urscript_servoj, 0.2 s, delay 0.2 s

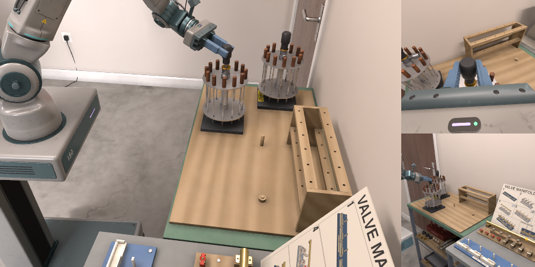R joints -25 31 21 114 -100 71 140, 587 215 267, 84 -42 -34, -45 -89 -1, 28. Torso joints 541. Camera 554 -733 691, -4 79 -61, 100 5 0
servoj([-0.4380, 0.5466, 0.3724, 1.9880, -1.7374, 1.2396, 2.4453])
rq_move(189)
set_torso([0.541])

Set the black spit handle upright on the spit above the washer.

servoj([-0.4457, 0.5671, 0.3664, 1.9914, -1.7488, 1.2506, 2.4623])
rq_move(212)
